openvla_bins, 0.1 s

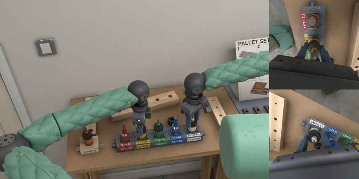R 252 138 1311, 7 77 63, -73 47 -50, 42. L 29 168 1299, 7 77 63, 16 -63 76, 41. Base. Camera 1041, -7 -77 -63

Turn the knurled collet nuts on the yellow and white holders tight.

128 128 128 131 162 155 73 128 128 128 131 161 155 73 128 128 128
